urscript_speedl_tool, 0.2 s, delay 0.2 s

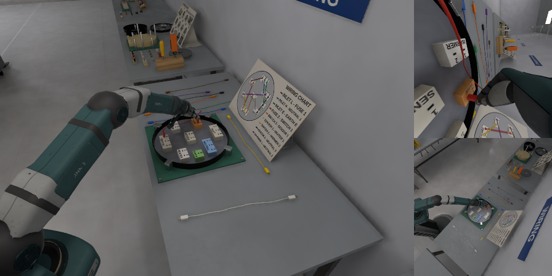R -48 683 965, 64 74 23, -33 -1 94, 0, tips 13 44 125, 16 56 126, 7 45 63. Base. Camera 766, 0 65 76, 100 0 0

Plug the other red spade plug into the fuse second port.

speedl(in_tool([-0.006, 0.002, -0.010, -0.01, 0.00, -0.02]), a=5)
rq_move(220)
set_thumb([-0.002, -0.066, -0.001])
set_index([-0.007, 0.054, 0.003])
set_middle([-0.005, -0.004, 0.021])
set_base([0.000, 0.000, 0.00])
